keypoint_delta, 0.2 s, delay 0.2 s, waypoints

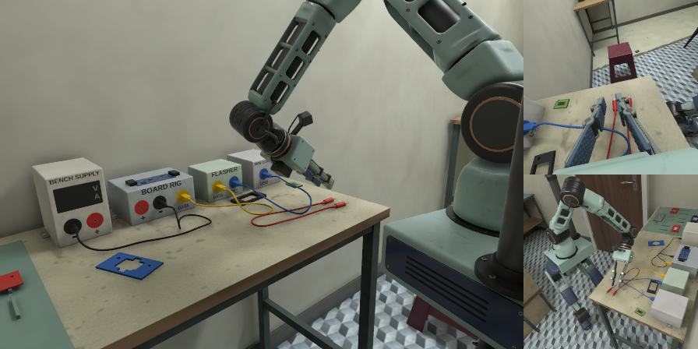R 137 273 856, 58 62 54, 68 -1 -73, 24. Camera 340, -1 28 96, 100 4 0

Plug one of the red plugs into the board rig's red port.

R505523509517501487509501481
